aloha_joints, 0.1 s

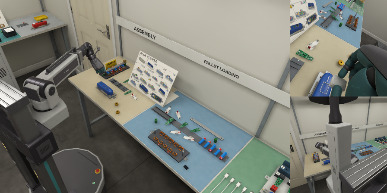R joints -14 91 30 -38 -100 119, 565 0 999, 18 -5 -98, -27 -96 0, 2, tips 17 31 104, 18 62 105, 6 34 81, -8 31 74, -18 31 66. Torso joints 682. Base. Camera -488 -1187 2065, 61 45 -65, 59 -81 -1
[-0.240, 1.592, 0.030, -0.656, -1.752, 2.074, 0.02, 0.017, 0.031, 0.104, 0.018, 0.062, 0.105, 0.006, 0.034, 0.081, -0.008, 0.031, 0.074, -0.018, 0.031, 0.066, 0.682, 0.000, 0.000, 0.000]

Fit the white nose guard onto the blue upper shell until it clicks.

[-0.313, 1.507, 0.043, -0.637, -1.704, 2.148, 0.00, 0.017, 0.032, 0.103, 0.018, 0.060, 0.104, 0.006, 0.034, 0.081, -0.009, 0.031, 0.072, -0.017, 0.032, 0.067, 0.682, 0.000, 0.000, 0.000]
